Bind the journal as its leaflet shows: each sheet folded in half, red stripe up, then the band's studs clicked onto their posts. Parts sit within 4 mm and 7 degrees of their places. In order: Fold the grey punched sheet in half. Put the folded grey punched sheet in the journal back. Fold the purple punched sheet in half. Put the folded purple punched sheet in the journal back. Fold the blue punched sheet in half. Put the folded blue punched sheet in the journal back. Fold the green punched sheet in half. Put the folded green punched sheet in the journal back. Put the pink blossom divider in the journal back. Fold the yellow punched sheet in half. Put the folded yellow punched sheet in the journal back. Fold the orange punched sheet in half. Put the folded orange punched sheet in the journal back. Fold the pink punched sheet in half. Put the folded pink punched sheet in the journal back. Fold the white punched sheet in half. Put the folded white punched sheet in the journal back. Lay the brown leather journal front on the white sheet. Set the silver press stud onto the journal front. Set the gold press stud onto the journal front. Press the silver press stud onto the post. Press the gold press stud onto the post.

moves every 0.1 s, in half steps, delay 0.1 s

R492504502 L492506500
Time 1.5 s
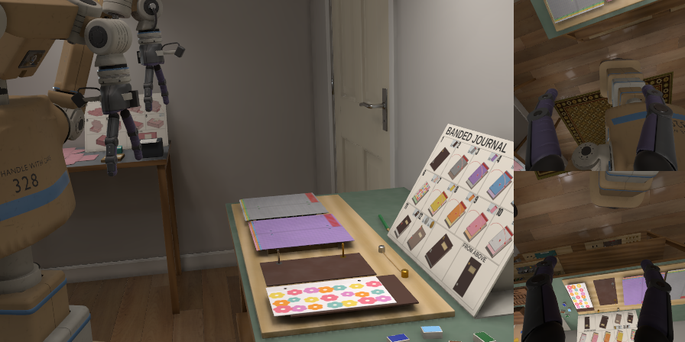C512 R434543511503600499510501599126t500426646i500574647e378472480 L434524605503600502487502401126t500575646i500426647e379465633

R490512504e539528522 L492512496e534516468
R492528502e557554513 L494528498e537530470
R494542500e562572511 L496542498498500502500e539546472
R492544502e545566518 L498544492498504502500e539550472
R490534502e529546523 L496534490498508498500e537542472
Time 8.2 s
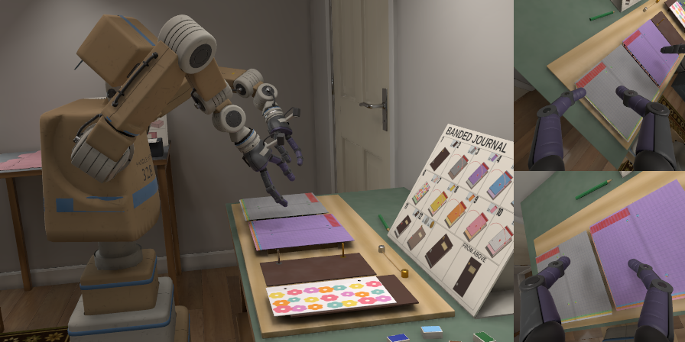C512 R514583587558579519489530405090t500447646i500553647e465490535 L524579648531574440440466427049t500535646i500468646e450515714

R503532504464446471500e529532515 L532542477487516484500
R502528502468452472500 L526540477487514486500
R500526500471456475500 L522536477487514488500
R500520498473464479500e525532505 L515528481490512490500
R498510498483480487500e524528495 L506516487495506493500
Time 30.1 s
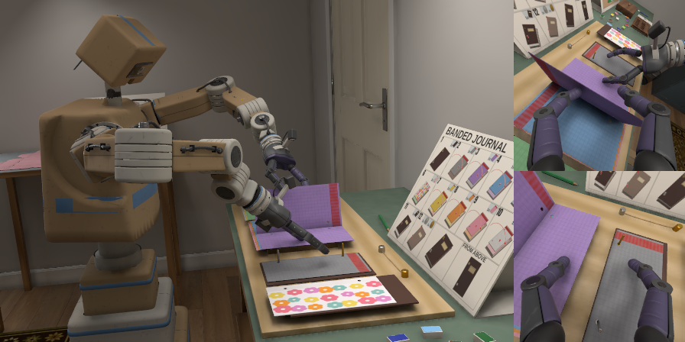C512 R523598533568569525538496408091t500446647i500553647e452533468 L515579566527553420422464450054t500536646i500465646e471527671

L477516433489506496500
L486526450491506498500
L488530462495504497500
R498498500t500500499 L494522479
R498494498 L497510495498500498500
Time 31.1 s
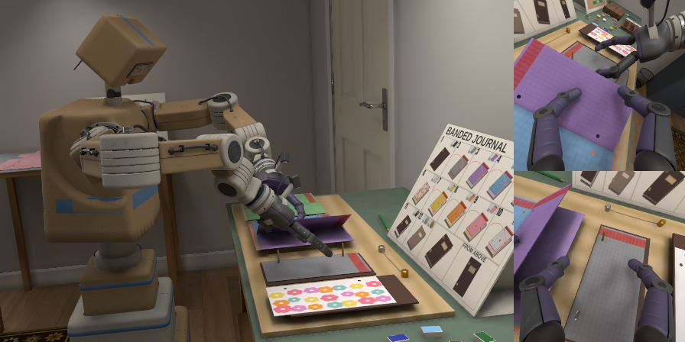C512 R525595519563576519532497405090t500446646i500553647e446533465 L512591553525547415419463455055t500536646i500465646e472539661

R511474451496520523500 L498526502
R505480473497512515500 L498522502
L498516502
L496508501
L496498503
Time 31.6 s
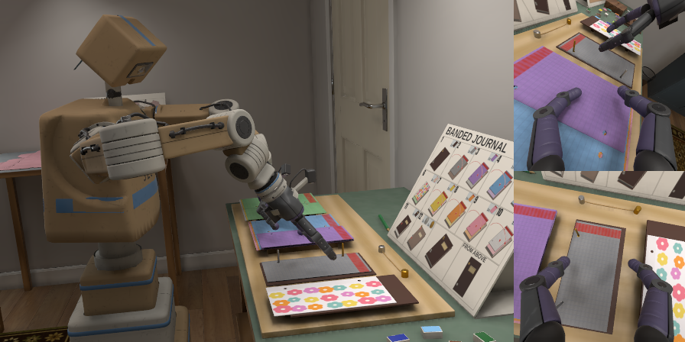C512 R526593513557581514525499403090t500446646i500553647e448529467 L512596553525547415419463455054t500536646i500465646e472543661

L497484505
R498496509500502502500 L498468513
R492490540499504506500e534472526 L499454535
R486484574498508511500e559452550 L503446558
R484484593498510511500e568442568 L519456574504498501500
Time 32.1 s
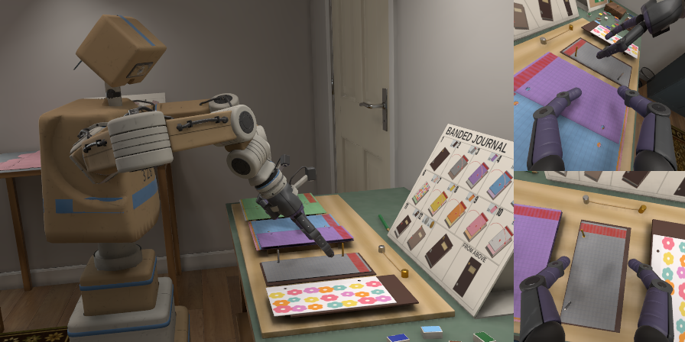C512 R525591521554584512522499403090t500446646i500553647e454524472 L512588559526547415419463455054t500536646i500465646e472536668

R483490597498510513500 L536470577509494504500
R482496595498508513500 L551486571511494506500
R483498591500508512500 L560496564511494504500
R482504593500510512500 L565504562511494504500
R482508585498510513500 L564512557511494504500
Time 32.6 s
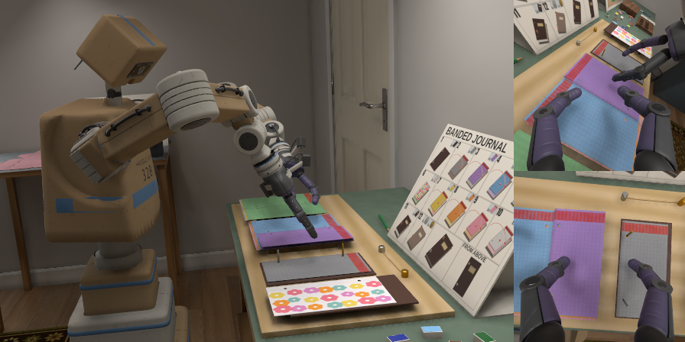C512 R520592549544590505513500401090t500446646i500553647e471512495 L529586580528556422423464447054t500536646i500465646e471531676

R488504553 L563524553513492504500
L558530544511492502500
L533520524506496501500
R498498500
hold
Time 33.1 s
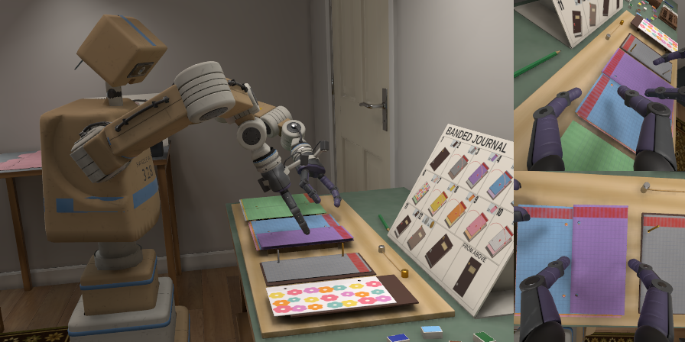C512 R519592553542591505511500401090t500446646i500553647e474511502 L539591587529561427426466442054t500536646i500465646e472533672

hold
hold
R498516500
R500536498
R500530500
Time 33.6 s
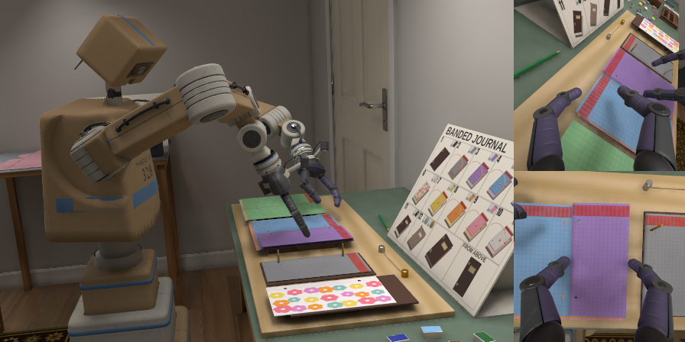C512 R520598553542591505511500401090t500446646i500553647e476514503 L539591587530562427426467442054t500536646i500465646e472533672

R498514500
R496504501
hold
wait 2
Rt500506500i500495500
Rt500512500i500489500
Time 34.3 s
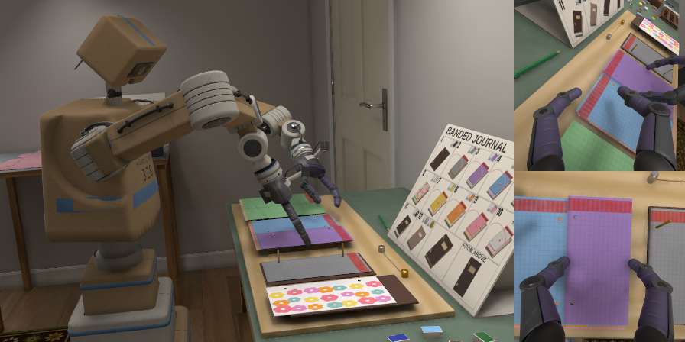C512 R520599553542591505511500401089t500447646i500553647e476515502 L539591587530561427426467442054t500536646i500465646e472533672

hold
Rt500505500i500489500
Rt500499500i500496500
Rt500503500i500491500
Rt500504500i500489500
Ri500490500
hold
R498494502
R498490502
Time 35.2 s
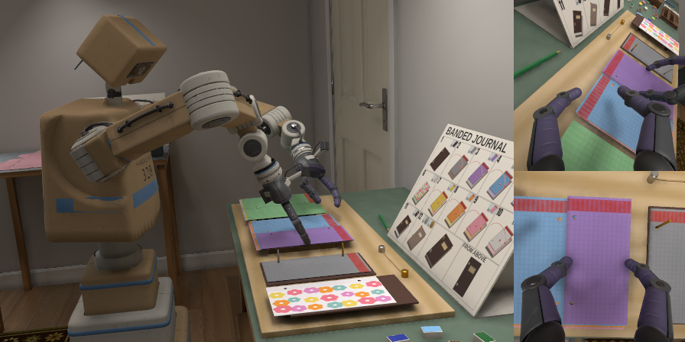C512 R520599553542591505511500401081t500450646i500548647e476515502 L539591587530562427426467442054t500536646i500465646e472533672

R498482502
R496474501e492482502
R497468495
R499466484
R502474451
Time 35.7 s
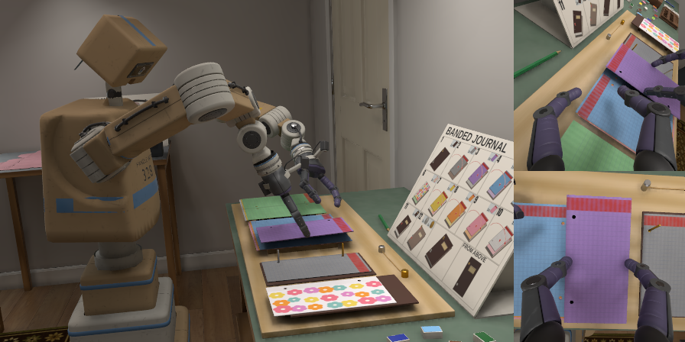C512 R520592550542591505512500401081t500450646i500547647e473511501 L539591587530561427426467442054t500536646i500465646e472533672

R504482418
R505492401
R505500401
R505504403
R506506409
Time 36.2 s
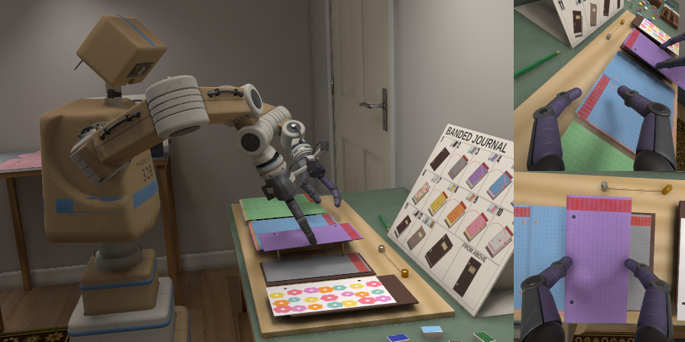C512 R522591526542591505512500401081t500450646i500547647e461517480 L539591587530561427426467442054t500536646i500465646e472533672

R502504436
R499502465e485506485
R500498488
hold
hold
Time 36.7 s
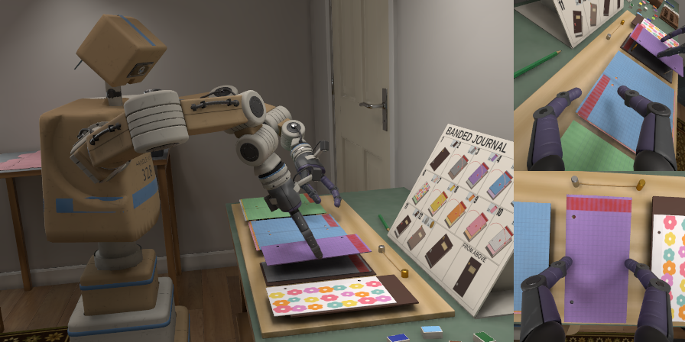C512 R523593516542591505511500401081t500450646i500547647e456520475 L539591587530561427426467442054t500536646i500465646e472533672

hold
R498500502498502502500
R498502502497502505500
R498504500497500505500
R496508501
R496510503
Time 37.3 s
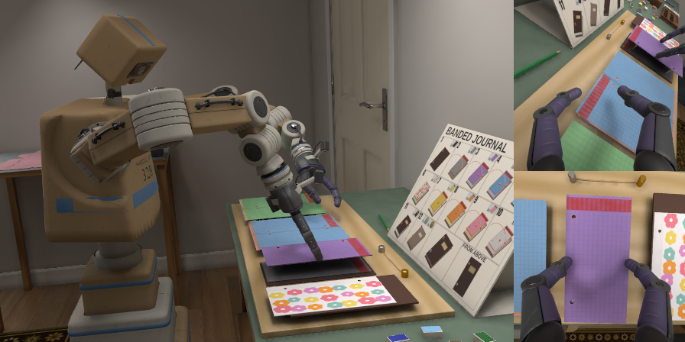C512 R523595516539592503511499401081t500450646i500547647e458520476 L539591587530562427426467442054t500536646i500465646e472533672

R498514502
R498518500
R496520501
R496520503
R498518502
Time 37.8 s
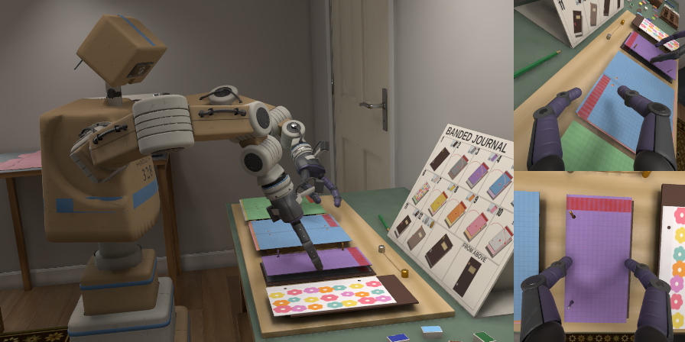C512 R523600516539592503511499401081t500450646i500547647e459522476 L539591587530562427426467442054t500536646i500465646e472533672

R498510500
hold
hold
hold
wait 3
Ri500492500 L494530501
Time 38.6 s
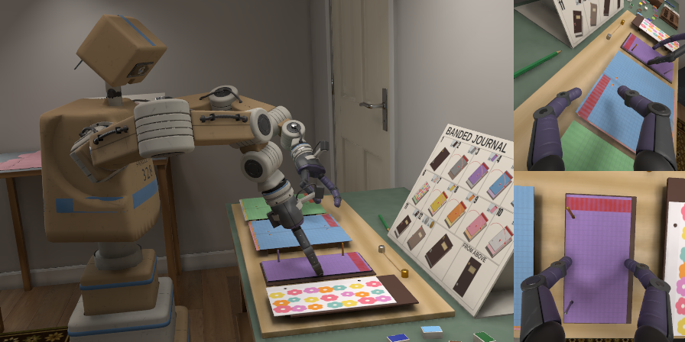C512 R523602516540592503511499401081t500449646i500547647e459523476 L539591587530561427426467442054t500536646i500465646e472533672

Rt500502500i500498500 L492556502
R498496502t500498500i500504500 L494544501
R498494502t500497500i500506499 L496518501
R498488502i500506499
R497480505500500498500t500497500i500504500
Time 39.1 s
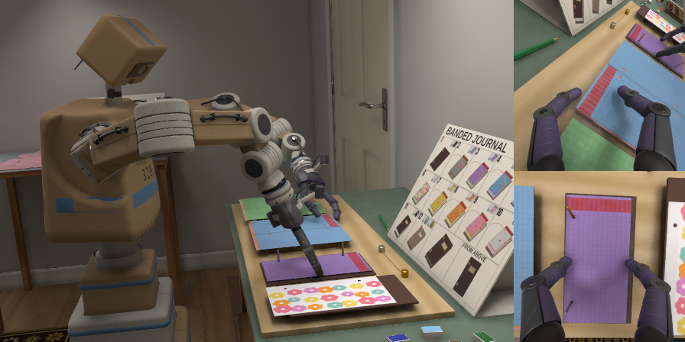C512 R523601516539592503511499401086t500448646i500551647e459523476 L538600587530561427426467442054t500536646i500465646e472539671

R497474517502492489500t500499500
R496472529502484479500
R495478538503480475500
R494484544505480473500
R495490546505480473500
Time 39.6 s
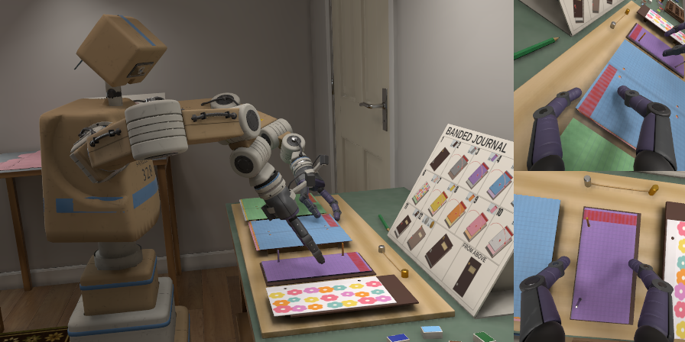C512 R523596522552585510522498402091t500446646i500554647e455525472 L538600587530561427426467442054t500536646i500465646e472539671

R494494544505480473500
R494504542505480475500
R495512538506482476500
R496516521503490485500
R497516507501496494500
